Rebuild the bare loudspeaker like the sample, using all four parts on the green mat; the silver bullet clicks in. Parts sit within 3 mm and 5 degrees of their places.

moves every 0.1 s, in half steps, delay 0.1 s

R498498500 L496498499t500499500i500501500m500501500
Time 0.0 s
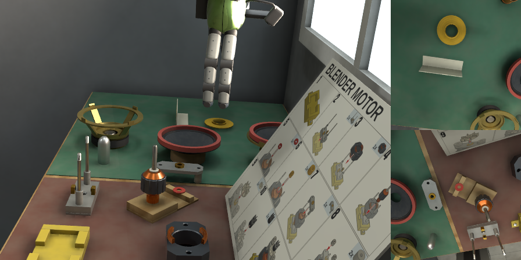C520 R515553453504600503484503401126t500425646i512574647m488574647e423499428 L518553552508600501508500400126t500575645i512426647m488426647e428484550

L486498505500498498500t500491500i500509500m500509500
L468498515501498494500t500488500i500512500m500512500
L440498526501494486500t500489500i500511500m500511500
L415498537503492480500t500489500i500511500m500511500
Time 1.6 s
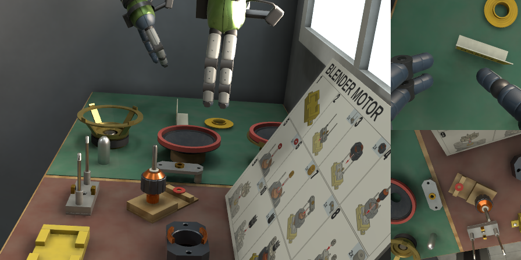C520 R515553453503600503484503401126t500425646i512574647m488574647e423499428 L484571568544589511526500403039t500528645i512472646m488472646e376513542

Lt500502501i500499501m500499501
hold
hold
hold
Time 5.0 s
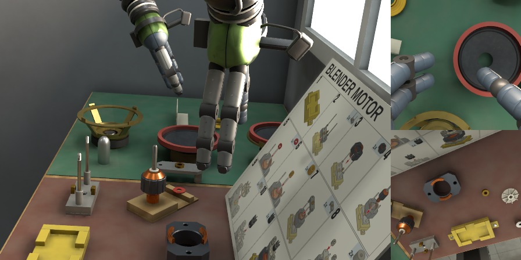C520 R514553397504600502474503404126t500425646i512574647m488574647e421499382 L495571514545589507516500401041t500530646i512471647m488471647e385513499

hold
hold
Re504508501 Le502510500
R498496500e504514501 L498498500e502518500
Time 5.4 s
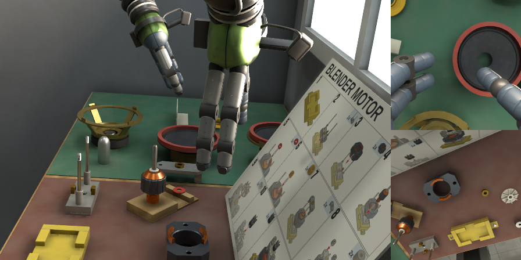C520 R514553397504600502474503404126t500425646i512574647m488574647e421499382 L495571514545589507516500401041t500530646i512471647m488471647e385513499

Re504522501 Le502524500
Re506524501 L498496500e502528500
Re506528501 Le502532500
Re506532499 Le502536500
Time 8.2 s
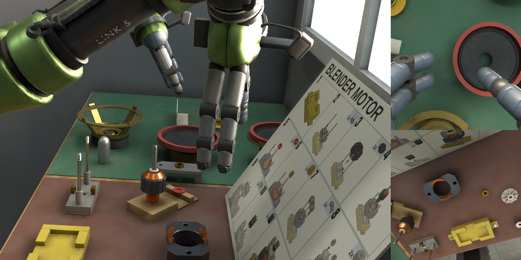C520 R514553397504600502474503404126t500425646i512574647m488574647e433541381 L495571514545589507516500401041t500530646i512471647m488471647e394561503

hold
hold
hold
hold
E511497
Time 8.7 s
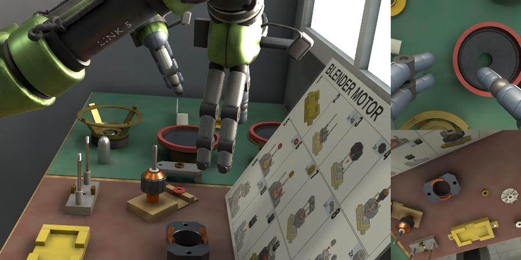C520 R514553397504600502474503404126t500425646i512574647m488574647e433542381 L495571514545589507516500401041t500530646i512471647m488471647e395562503

E536489
E566480
E586474
E586474
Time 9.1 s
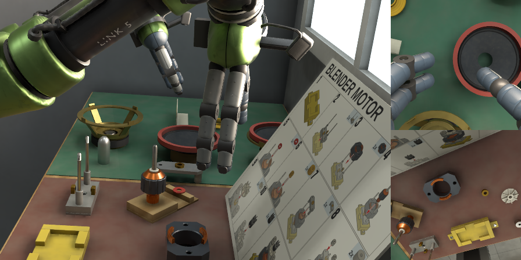C520 R514553397504600502474503404126t500425646i512574647m488574647e433542381 L495571514545589507516500401041t500530646i512471647m488471647e395562503

E563481
hold
hold
hold
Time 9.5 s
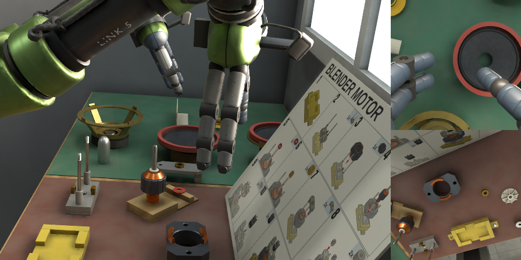C520 R514553397504600502474503404126t500425646i512574647m488574647e433542381 L495571514545589507516500401041t500530646i512471647m488471647e395562503

hold
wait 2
Rt500501500i500499500m500499500 L515498503499492502500
Rt500510500i500490500m500490500 L532498506499484502500
Rt500512500i500488500m500488500 L551498510498472503500
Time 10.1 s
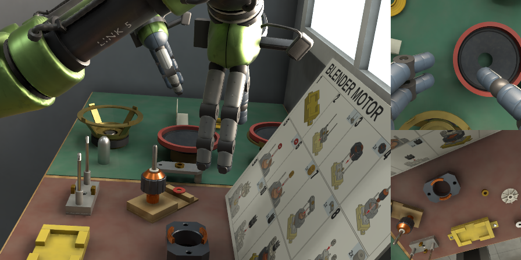C520 R514553397504600502474503404126t500426646i512573647m488573647e433542381 L496571514544589508518500402041t500530646i512471647m488471647e396562503

Rt500511499i500489499m500489499 L564498511495462504500
Rt500510499i500490499m500490499 L571498508495456504500
Rt500511500i500489500m500489500 L572498507495454504500
Rt500512500i500488500m500488500 L570504506495452504500
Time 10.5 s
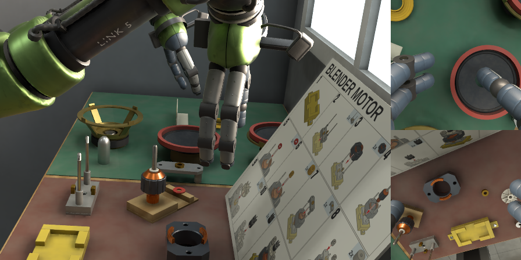C520 R514553397504600502474503404098t500441645i512557646m488557646e433542381 L506571516539591514537498407041t500530646i512471647m488471647e404559503

Rt500512500i500488500m500488500 L568510506494452506500
Rt500512500i500488500m500488500 L564514509494452506500
Rt500512500i500488500m500488500 L562516512495452504500
Rt500512500i500488500m500488500 L562518512495452504500
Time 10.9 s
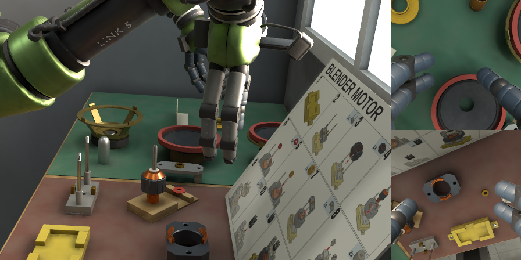C520 R514553397504600502474503404073t500454645i512544647m488544647e433542381 L515573518532593520558497418041t500530646i512471647m488471647e410556503

Rt500512500i500488500m500488500 L562518515497452505500
Ri500493500m500493500 L562518515497452505500
Rt500510498i500492499m500492499 L564518516497452505500
Rt500503500i500497500m500497500 L564520518495450504500
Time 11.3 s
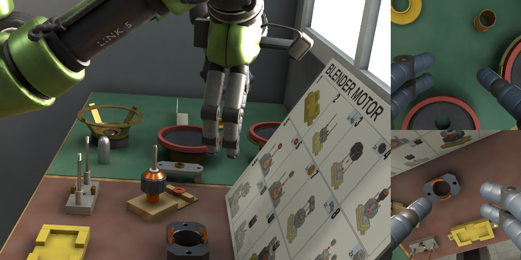C520 R514553397504600502474503404044t500469645i512531647m488531647e433542381 L527577520522594525579498439041t500530646i512471647m488471647e420550503

Rt500509498i500493499m500493499 L567520518494452506500
Rt500521493i500483496m500483496 L569520519495452504500
Rt500505499i500496499m500496499 L569520519495456504500
Rt500492502i500504501m500504501 L564518518496466502500
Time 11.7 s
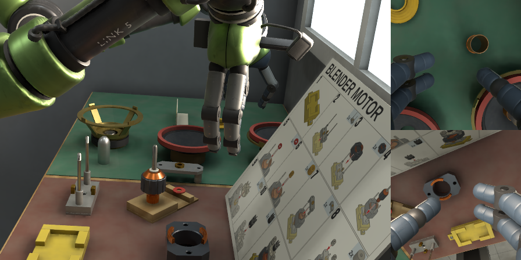C520 R514553397504600502474503404017t500485641i512519644m488519644e433542381 L538580523511596527593499462041t500530646i512471647m488471647e432542503

Rt500487504 L555516515499478502500
L537510510500488500500
Ri500502501m500502501
hold
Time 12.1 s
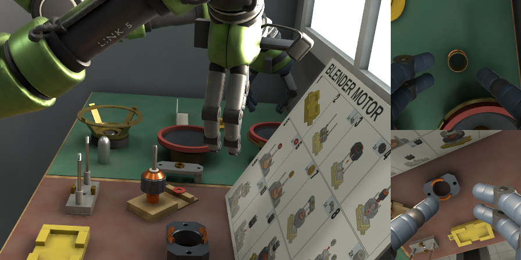C520 R514553397504600502474503404035t500473645i512525646m488525646e433542381 L546583526507596527597501475041t500530646i512471647m488471647e439534503

hold
hold
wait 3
R496498499
hold
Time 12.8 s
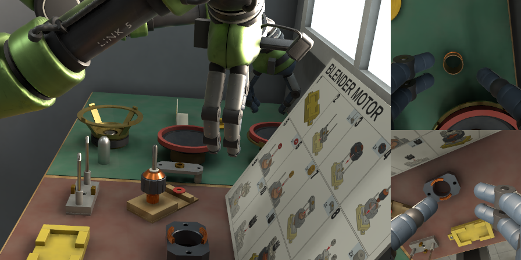C520 R514553397504600502474503404036t500473645i512526647m488526647e433542381 L547583526507596527597500475041t500530646i512471647m488471647e439534503

hold
hold
hold
L497522501
L498546503
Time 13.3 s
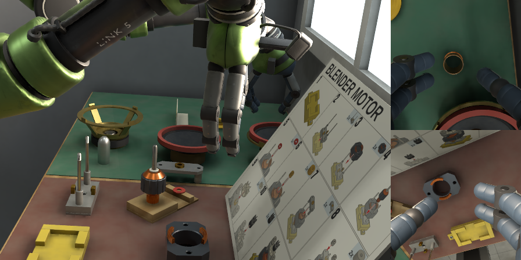C520 R514553397504600502474503404036t500473645i512526647m488526647e433542381 L547583526507596527597500475041t500530646i512471647m488471647e439534503

L495560504
L496558502
L497550501
L497542501
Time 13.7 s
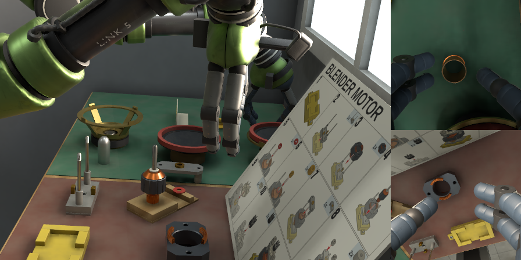C520 R514553397504600502474503404036t500473645i512526647m488526647e433542381 L546593527507596527597500475041t500530646i512471647m488471647e440534504

L497526501
L496514499
hold
hold
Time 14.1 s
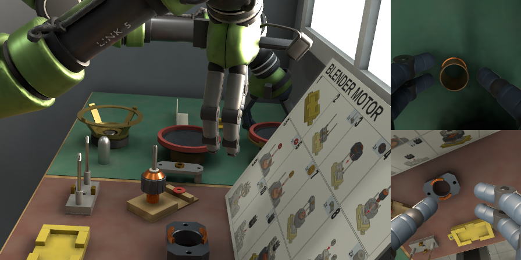C520 R514553397504600502474503404036t500473645i512526647m488526647e433542381 L547597527507596527597500475041t500530646i512471647m488471647e440533504

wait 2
Lt500495500i500506500m500506500
hold
Lt500494500i500506500m500506500
Lt500494500i500506500m500506500
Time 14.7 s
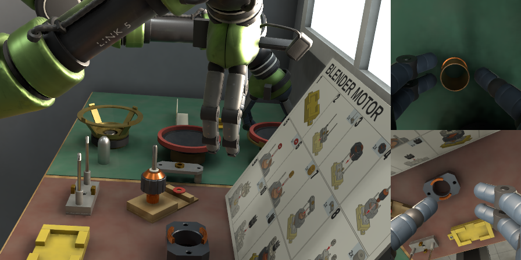C520 R514553397504600502474503404036t500473645i512526647m488526647e433542381 L546597527507596527597500475034t500526646i512475647m488475647e440533504

Lt500494500i500506500m500506500
Lt500494500i500506500m500506500
Lt500497500i500506500m500502500
Lt500500499i500503499m500501499
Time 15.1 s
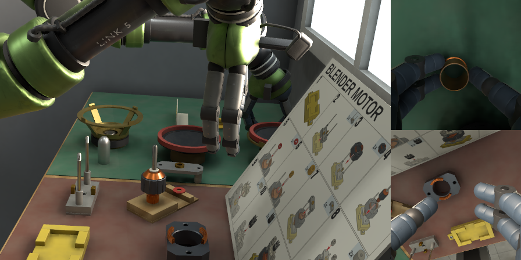C520 R514553397504600502474503404036t500473645i512526647m488526647e433542381 L546597527507596527597500475022t500520646i512482647m488480648e440533504

Lt500495498i500503498m500505498
Lt500491497i500505498m500507498
hold
Lt500493498i500504499
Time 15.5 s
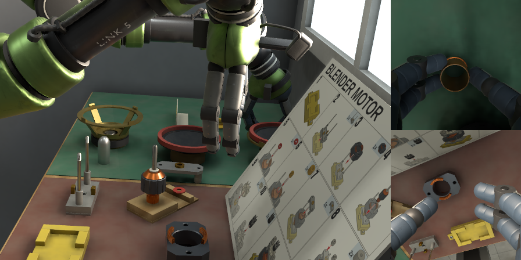C520 R514553397504600502474503404036t500473645i512526647m488526647e433542381 L546597527507596527597500475021t500520645i512483647m488481647e440533504

L496486499m500507498
L496466499
L487438498
L472412496500504500500
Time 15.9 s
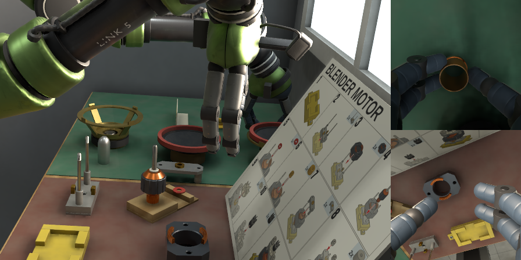C520 R514553397504600502474503404036t500473645i512526647m488526647e433542381 L546595527507596527597500475020t500519645i512483647m488481647e439534504

L448398492499510502500
L419398488499518502500
L396412484499524502500t500492497i500506498m500508497
L378432482500528500500t500491497m500509497
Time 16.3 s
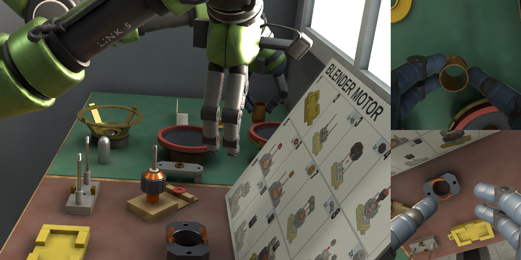C520 R514553397504600502474503404036t500473645i512526647m488526647e433542381 L538579525509596526595500469020t500519645i512483647m488481647e430543503

L365452480500532500500i500507498
L358468479500534500500
L354480478499536502500
L354490478499538502500i500506498
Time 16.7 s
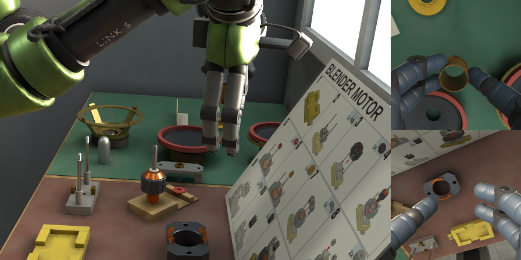C520 R514553397504600502474503404036t500473645i512526647m488526647e433542381 L518572522514596524588499453019t500519645i512483647m488481647e414554502

L354496478501538503500
L354502478501538503500
L352504477499536502500
L352508477499534502500
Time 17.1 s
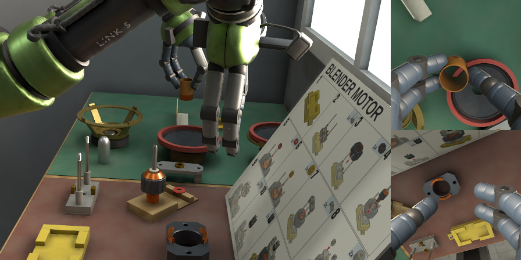C520 R514553397504600502474503404036t500473645i512526647m488526647e433542381 L498571519518596522579500438019t500519645i512483647m488481647e401560501

L357512478499532502500
L363516479499528502500
L381520481500522500500
L405522485
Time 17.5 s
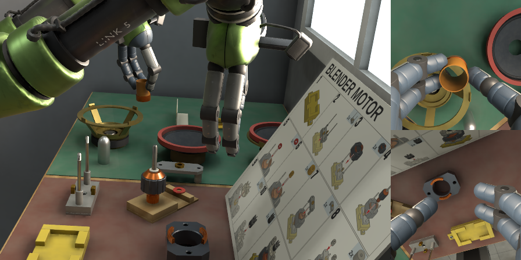C520 R514553397504600502474503404036t500473645i512526647m488526647e433542381 L475573515521596518566499425019t500519645i512483647m488481647e382565498

L433518489
hold
hold
hold
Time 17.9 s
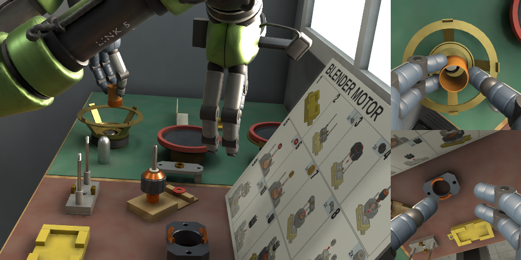C520 R514553397504600502474503404036t500473645i512526647m488526647e433542381 L463576513522596517562499421019t500519645i512483647m488481647e369566494

L496500499
hold
hold
L496516499499500504500
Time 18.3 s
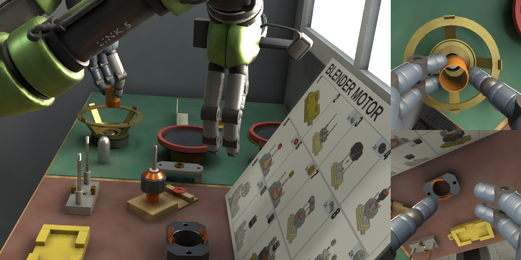C520 R514553397504600502474503404036t500473645i512526647m488526647e433542381 L462576513522596517562500421019t500519645i512483647m488481647e369566494

L496534499499500509500
L496552499498500511500
L496558499498500511500
L496558499
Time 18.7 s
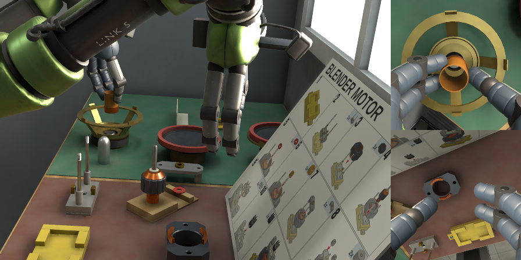C520 R514553397504600502474503404036t500473645i512526647m488526647e433542381 L462580513519597516562501421019t500519645i512483647m488481647e368566493

L498550499
L498534499
L498518499
hold
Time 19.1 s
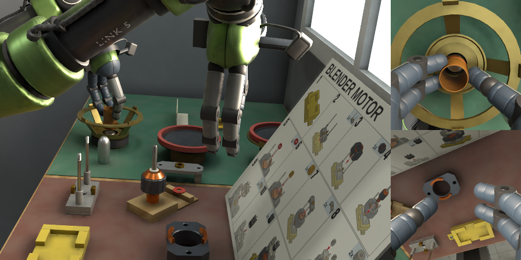C520 R514553397504600502474503404036t500473645i512526647m488526647e433542381 L462589513515598516562503421019t500519645i512483647m488481647e366566493

hold
hold
hold
L497502501
L498506499
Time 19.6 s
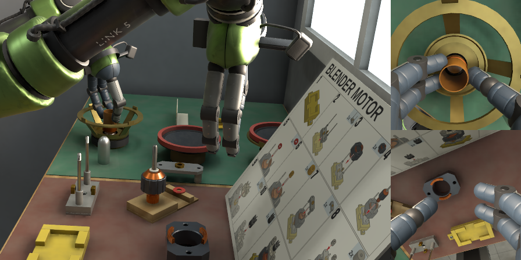C520 R514553397504600502474503404036t500473645i512526647m488526647e433542381 L462590513516598516562503421019t500519645i512483647m488481647e366566493

L500508500
L500510500
L497510501
L497508501
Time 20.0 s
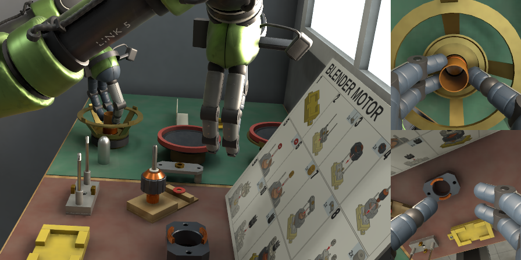C520 R514553397504600502474503404036t500473645i512526647m488526647e433542381 L462591513516598516562503421019t500519645i512483647m488481647e365566492

hold
hold
L498500499
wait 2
L498506499
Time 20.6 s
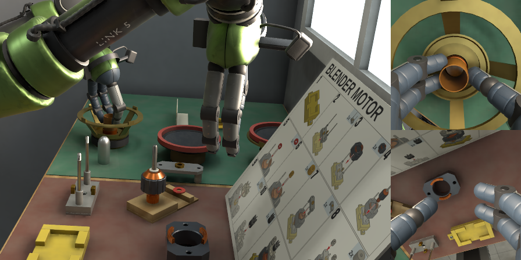C520 R514553397504600502474503404036t500473645i512526647m488526647e433542381 L462592513516598516562503421019t500519645i512483647m488481647e365566492

L498512499
L497514501
L497510501t500494498i500505498m500507498
Lt500498499i500502499m500502499
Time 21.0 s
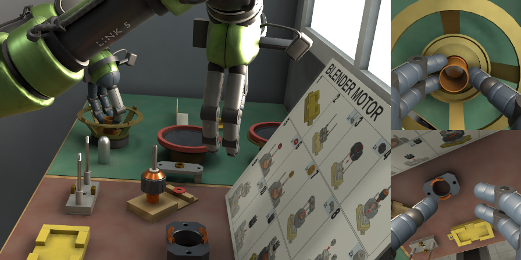C520 R514553397504600502474503404036t500473645i512526647m488526647e433542381 L462594513516598516562503421020t500519645i512483647m488481647e364566492

Lt500501500i500499500m500499500
Lt500502500i500498500m500498500
L498500499t500503500i500497500m500497500
Lt500503500i500496500m500497500
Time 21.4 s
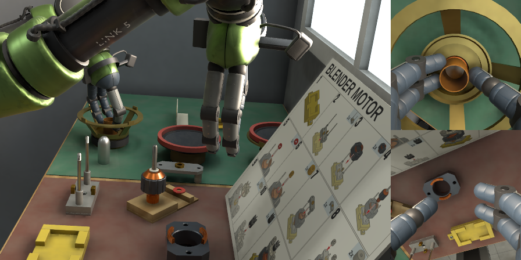C520 R514553397504600502474503404036t500473645i512526647m488526647e433542381 L462594513516598516562503421024t500522645i512481647m488479647e364566492

Lt500502500i500497500
Li500497500
L500496500
L499484502
L497468501
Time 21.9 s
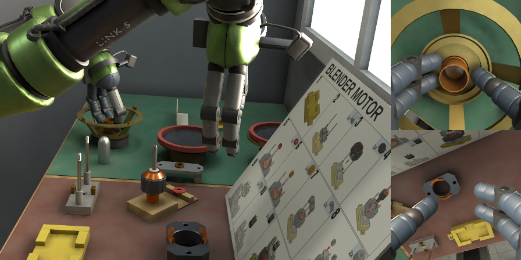C520 R514553397504600502474503404036t500473645i512526647m488526647e433542381 L462594513516598516562503421029t500523645i512478647m488476647e364566492

L497446501t500501500m500501500
L498426499
L498412499
L498408499
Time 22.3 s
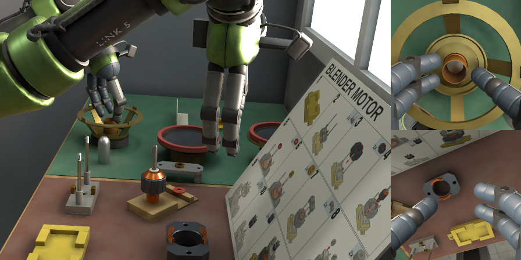C520 R514553397504600502474503404036t500473645i512526647m488526647e433542381 L462587513516598516562503421030t500524645i512477647m488477647e366566493

L498418499
L497434501
L497456501
hold
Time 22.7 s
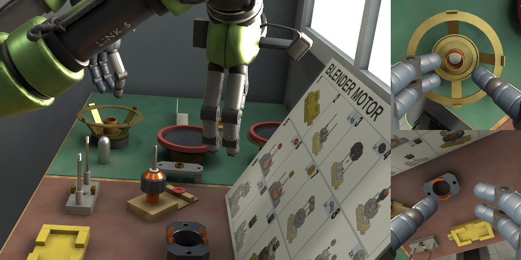C520 R514553397504600502474503404036t500473645i512526647m488526647e433542381 L462573513516597516562503421030t500524645i512477647m488477647e374566495

hold
hold
hold
hold
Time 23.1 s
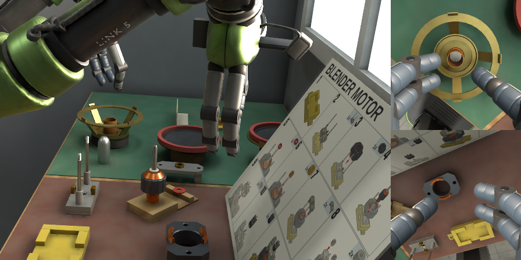C520 R514553397504600502474503404036t500473645i512526647m488526647e433542381 L462572513516598516562503421030t500524645i512477647m488477647e375566496

Lt500502501i500497501m500497501
Lt500515504i500485504m500485503
Lt500532504i500467504m500468503
Lt500542500i500459500m500461500
Lt500534497i500465496m500463496
Lt500521495i500479495
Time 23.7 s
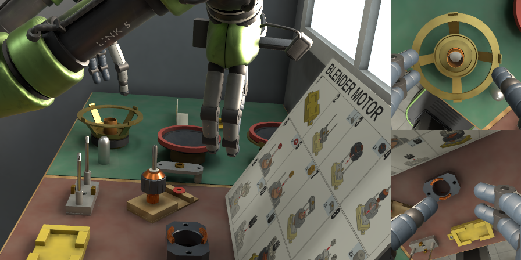C520 R514553397504600502474503404036t500473645i512526647m488526647e433542381 L462572513516598516562503421101t500561649i512441651m488443650e375566496

Li500490497m500489497
hold
hold
L518498512499498502500t500491500i500509500m500508500
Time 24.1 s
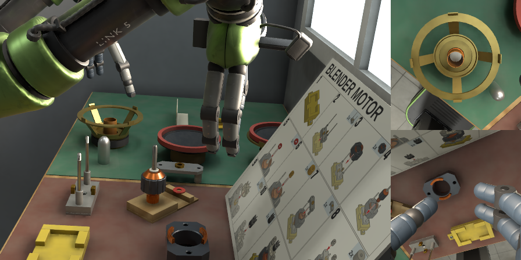C520 R514553397504600502474503404036t500473645i512526647m488526647e433542381 L462572513516598516562503421126t500575645i512426647m488427647e375566496

L542498527497494501500t500487500i500512500m500512500
L572498547495490504500t500488500i500511500m500511500
L592498563492486504500t500489500i500510500m500511500
L606498575491482506500t500488500i500511500m500511500
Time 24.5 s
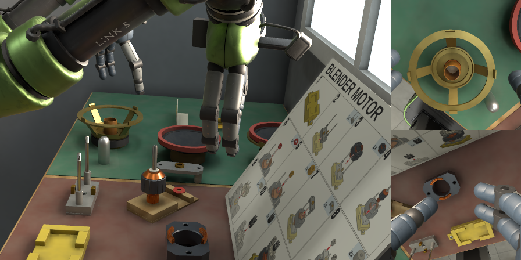C520 R514553397504600502474503404036t500473645i512526647m488526647e433542381 L471572519513598514565502424103t500560646i512440647m488440647e385565500

L613502579491478506500t500488500i500511500m500511500
L615512580489476505500t500489499i500511499m500511499
L613526579489476505500t500488493i500511496m500511496
L611540578488474507500t500488489i500512492m500512491
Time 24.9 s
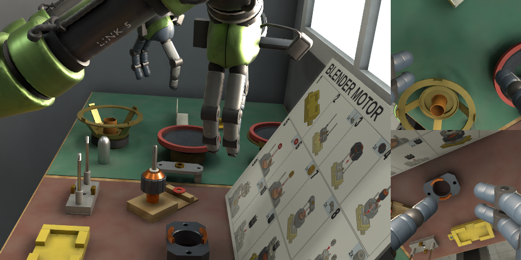C520 R514553397504600502474503404036t500473645i512526647m488526647e433542381 L489574532508599509574501433073t500545644i512455646m488455646e402559508

L611550575488474507500t500487486i500514485m500514485
L610556573491476506500t500488490i500512488m500512488
L609558571491478506500t500497497i500504496m500504497
L604556571492480504500t500494497i500503500m500503500
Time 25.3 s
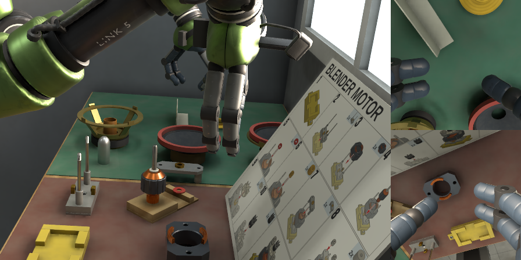C520 R514553397504600502474503404036t500473645i512526647m488526647e433542381 L505581542503600504581500442044t500531631i512469632m488470632e413553514

L597554567493482503500t500497498i500501498m500501498
L581544556494486501500
L562534541i500501498m500501498
L537522524i500502499m500502499
